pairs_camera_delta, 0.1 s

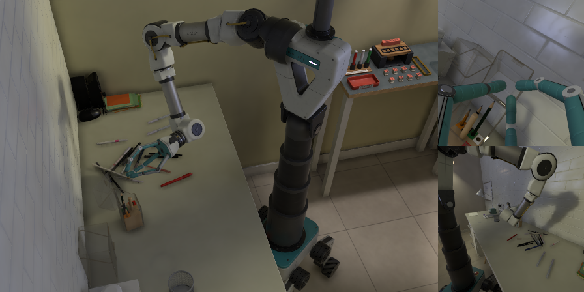R -305 92 1739, -70 53 -48, -71 -52 47, 15, tips 0 -14 199, 12 7 200, -12 7 200. Base. Camera 1554, 0 -69 -72

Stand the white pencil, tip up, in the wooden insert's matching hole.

position x=+3 y=-5 z=+0 rotation rx=-0.2 ry=-0.2 rz=+0.1 grip=+1 thumb thumb_x=+0 thumb_y=-1 thumb_z=+0 index index_x=+0 index_y=+0 index_z=+0 middle middle_x=+0 middle_y=+0 middle_z=+0 | base forward=+0 left=+0 turn_left=+0.0
